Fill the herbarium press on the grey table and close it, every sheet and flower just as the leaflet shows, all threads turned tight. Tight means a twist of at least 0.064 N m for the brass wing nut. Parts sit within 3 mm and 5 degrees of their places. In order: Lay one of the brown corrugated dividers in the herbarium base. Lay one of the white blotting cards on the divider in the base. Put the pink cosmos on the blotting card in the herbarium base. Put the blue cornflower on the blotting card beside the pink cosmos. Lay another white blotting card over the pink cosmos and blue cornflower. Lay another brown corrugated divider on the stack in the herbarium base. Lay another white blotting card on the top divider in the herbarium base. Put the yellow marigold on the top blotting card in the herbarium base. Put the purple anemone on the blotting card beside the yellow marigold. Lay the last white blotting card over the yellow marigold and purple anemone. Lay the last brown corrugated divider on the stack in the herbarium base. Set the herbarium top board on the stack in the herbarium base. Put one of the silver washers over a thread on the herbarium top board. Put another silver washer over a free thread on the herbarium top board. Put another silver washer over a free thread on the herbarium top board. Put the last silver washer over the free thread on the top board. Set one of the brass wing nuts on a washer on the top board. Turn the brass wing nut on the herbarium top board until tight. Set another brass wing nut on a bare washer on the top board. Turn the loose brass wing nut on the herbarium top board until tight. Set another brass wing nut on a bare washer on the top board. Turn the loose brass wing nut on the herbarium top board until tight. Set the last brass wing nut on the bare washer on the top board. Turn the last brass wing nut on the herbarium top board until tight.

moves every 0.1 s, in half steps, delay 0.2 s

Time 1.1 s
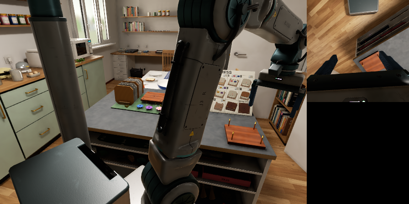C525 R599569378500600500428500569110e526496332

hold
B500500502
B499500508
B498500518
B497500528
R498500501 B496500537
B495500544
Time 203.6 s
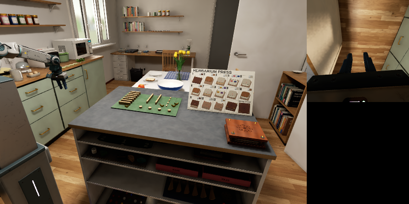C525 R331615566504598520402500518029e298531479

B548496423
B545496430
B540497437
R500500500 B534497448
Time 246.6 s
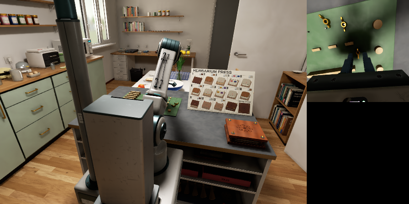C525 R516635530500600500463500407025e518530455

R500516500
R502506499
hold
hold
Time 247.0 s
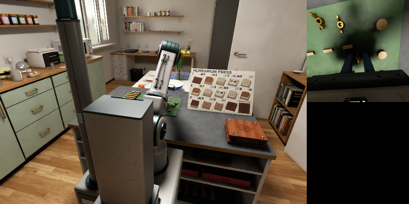C525 R516639530500600500463500407025e518532457

R500500500500500500475
hold
hold
hold
hold
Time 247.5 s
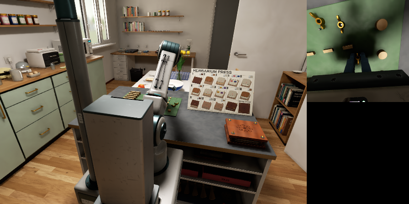C525 R516639530500600500463500407014e518532457

hold
R500480500
R504462495
R523450477502508499500
R548456454499518498500
R575466430500530500500
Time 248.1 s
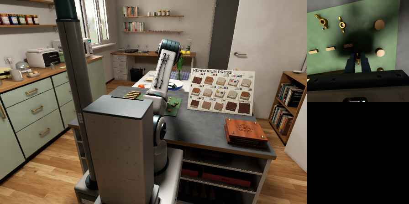C525 R518633529500600500461500408014e519528454

R593476414500538500500
R601482405500542500500
R600482404498544501500
R599484402498548501500
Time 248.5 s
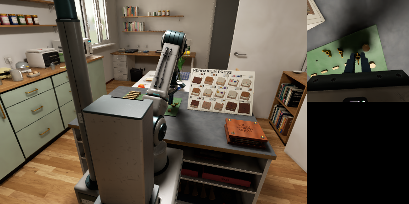C525 R535627512500600501440501420014e523518441

R602484402499550498500
R600484404499550498500
R600484404498550501500
R602486402498550501500
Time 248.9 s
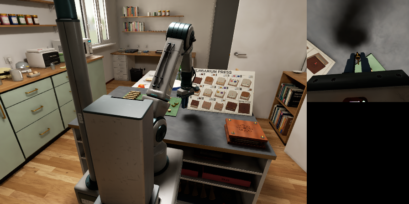C525 R556624492500600500416501446014e527511429

R600486401500552500500
R599486402499552498500
R600486404499554498500
R600486404500552500500
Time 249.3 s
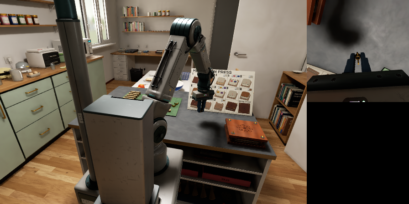C525 R574621475500600500403500475014e530509421

R600486404500552500500
R599488402500552500500
R600490404500552500500
R602492402500552500500
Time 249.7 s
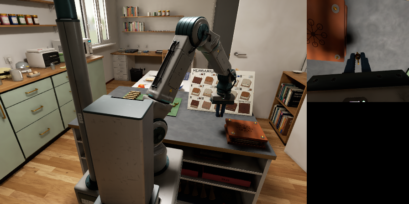C525 R596618452500600500402500517014e536509413

R602492402499552498500
R602494402499550498500
R600496406500548500500
R585498417500542500500
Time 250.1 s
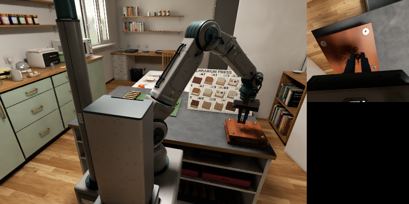C525 R617617432500600500414500552014e545512409

R565498437500534500500
R535498466499520498500
R513498487
hold
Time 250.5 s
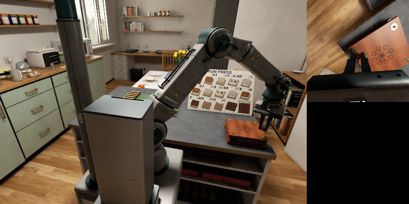C525 R631616419500600500430500571014e553518406

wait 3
R498500501
hold
R500500503
hold
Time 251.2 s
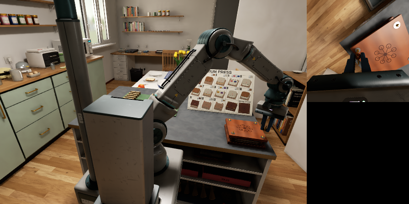C525 R631616418500600500430501571014e553518406

hold
hold
R499510498
R499522498
R499532498
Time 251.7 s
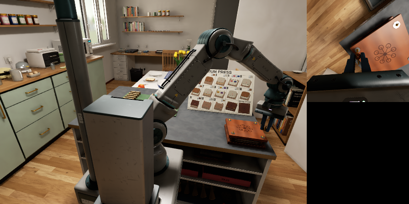C525 R631616419501600500430501571014e554518406

R500530500
R500524500
R500520500
R500514500
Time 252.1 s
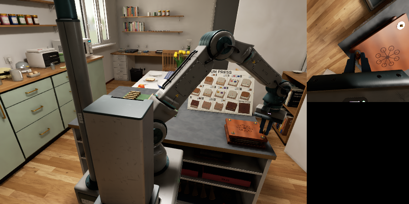C525 R631622419501600500430501571014e556520407

R500510500
hold
R500502500
hold
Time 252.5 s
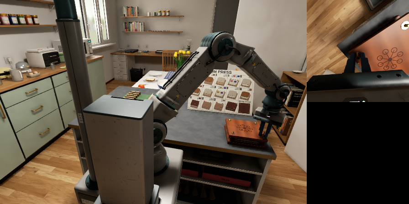C525 R631625418501600500430501571014e556520407

hold
R500502500501500502529
hold
hold
hold
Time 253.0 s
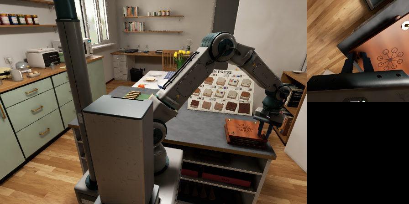C525 R631625418500600500430500571038e557521407

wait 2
R486492501
R473486501
R466486498
R465496497
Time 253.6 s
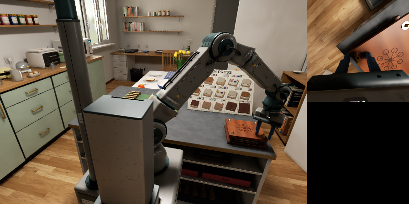C525 R630624419500600500430500571043e555519407

R468500507
R471500522
R484500532
R499500536
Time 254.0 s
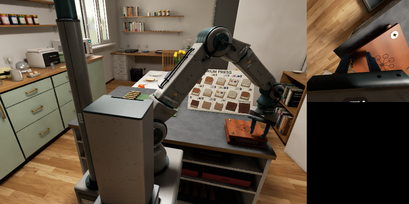C525 R623623419500600500430500571043e550515407

R517500535
R527500532
R534500525
R535502513
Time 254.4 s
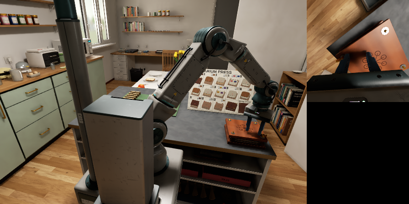C525 R623623426500600500430500571043e552518410

R534502492
R529500475
R516500468
R501500464
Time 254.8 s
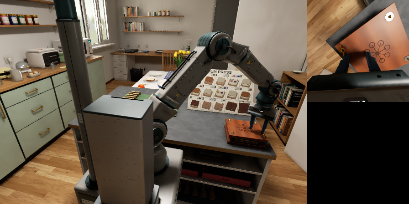C525 R630623427500600500430500571042e556521410

R483500468
R472498466
R466498475
R466500488
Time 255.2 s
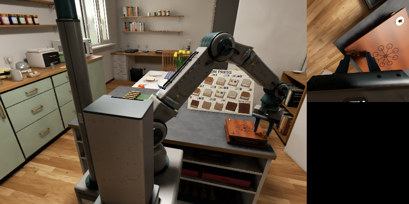C525 R630624422500600500430500571043e556520408

R466500508
R470500523
R483500533
R499502536
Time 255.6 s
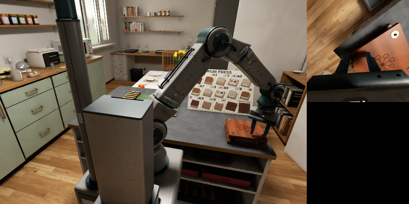C525 R623623419500600500430500571043e550515407

R518502534
R529500531
R534500525
R534500512
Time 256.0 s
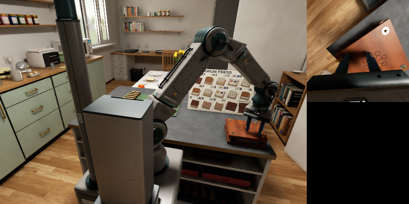C525 R624624426500600500430500571043e552518410

R532500493
R530500477
R516500468
R501500464
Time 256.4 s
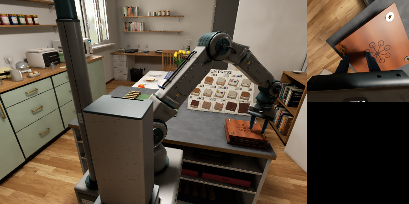C525 R630624427500600500430500571042e556521410

R482500466
R473500468
R466500475
R466500488
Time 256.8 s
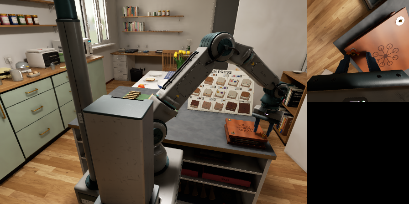C525 R629624421500600500430500571043e555519407

R466498508
R470500523
R483500533
R498500534
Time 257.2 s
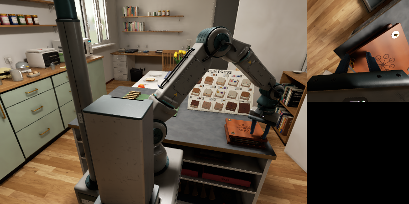C525 R623624419500600500430500571043e550515407

R517500535
R529502531
R534500525
R535500513
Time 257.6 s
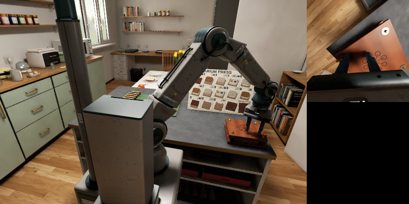C525 R623624426500600500430500571043e552518410

R532500493
R530500477
R517500467
R501500464
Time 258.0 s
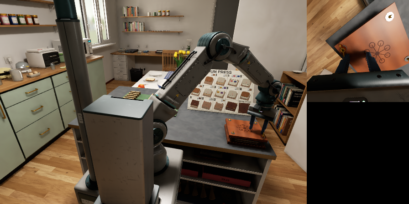C525 R630624427500600500430500571042e556521410

R482500466
R472500466
R466500475
R466500488
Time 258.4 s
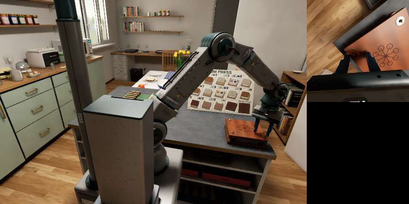C525 R630624421500600500430500571043e555519407

R466500508
R470500523
R483500533
R499500536
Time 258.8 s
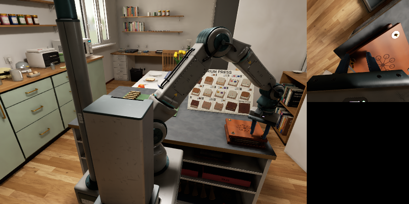C525 R623624419500600500430500571043e551516407

R517500535
R529500531
R534500525
R534502512
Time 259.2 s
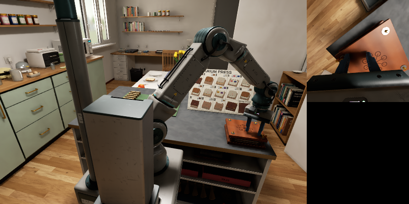C525 R624624426500600500430500571043e552518410

R532500493
R530500477
R517500467
R501500464
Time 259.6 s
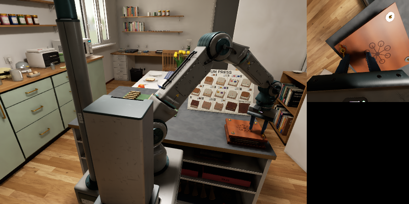C525 R630624427500600500430500571042e556522410

R480500467
R471500469
R491502479
R517506489
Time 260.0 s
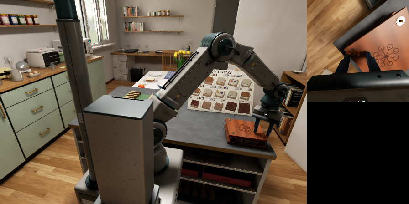C525 R629624421500600500430500571043e555519407

R523506500
R510504500
hold
hold
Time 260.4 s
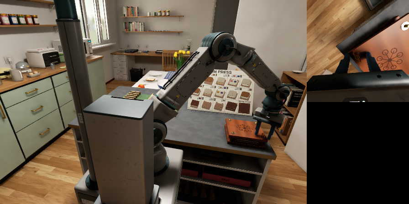C525 R631625419500600500430500571043e557521407

R500500500499500498475
R500500500499506498500
R499500498500544500500
R499500498498580501500
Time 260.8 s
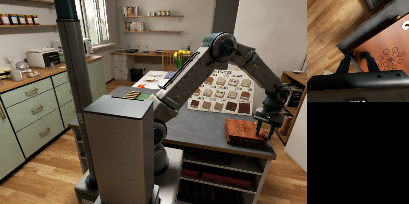C525 R631625419500600500430500571018e557521407

R500500500498576501500
R500500500500550500500
R500500500502530499500
R500500500500522500500
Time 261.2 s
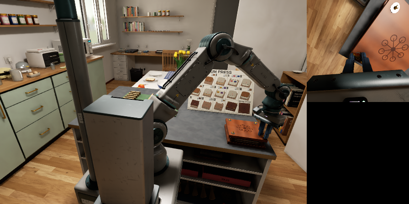C525 R631625418500600499467501594018e556521411

R500500500500518500500
R500500500500516500500
R500500500500514500500
R500500500500512500500
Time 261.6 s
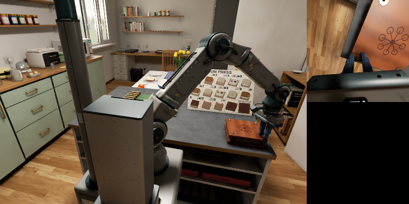C525 R631625418500600500482500598019e556522412

hold
hold
R500500500500502500510
hold
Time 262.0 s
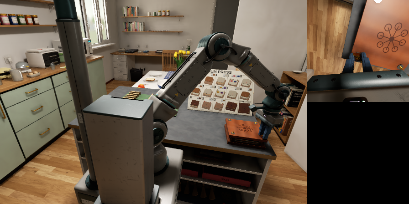C525 R631625418500600500489500599019e555522413

hold
hold
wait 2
R500476500
R495454506500496500500
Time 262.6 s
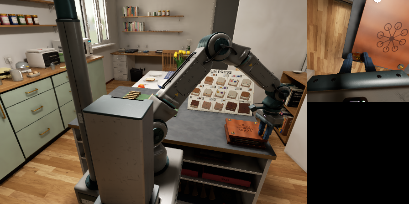C525 R631625418500600500489500599029e556522413

R468450534500484500500
R438464567500472500500
R418476590500462500500
R411482598500456500500
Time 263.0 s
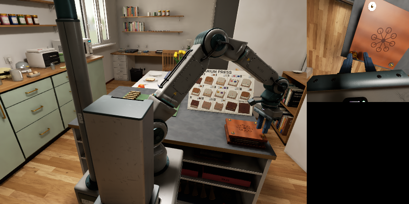C525 R625617425500600500479500598029e549516413

R411490601500446500500
R409496602498438501500
R409502602498428501500
R409506602500418500500
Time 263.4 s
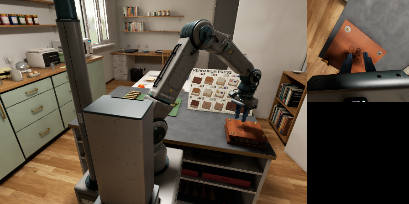C525 R607614445500600499445501584029e537510416

R409512602501410502500
R411516601501406502500
R411520601501402502500
R411520601500398500500
